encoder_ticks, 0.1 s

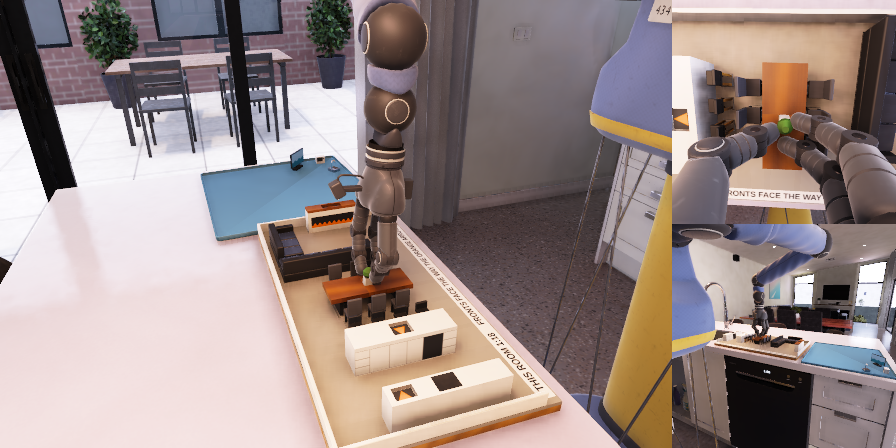R joints 98 17 -112 102 -67 -3 -93, 743 31 86, 11 4 -99, -4 -100 -4, 4, tips 0 -17 176, 15 17 178, -15 3 177. Torso joints 844. Base. Camera 992 677 515, -25 -86 -45, -96 29 -3
3165,2247,773,3210,1291,2017,984,4,0,-17,176,15,17,178,-15,3,177,844,0,0,2048

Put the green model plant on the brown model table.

3166,2207,766,3157,1250,2078,970,0,0,-12,175,15,10,176,-15,3,177,844,0,0,2048
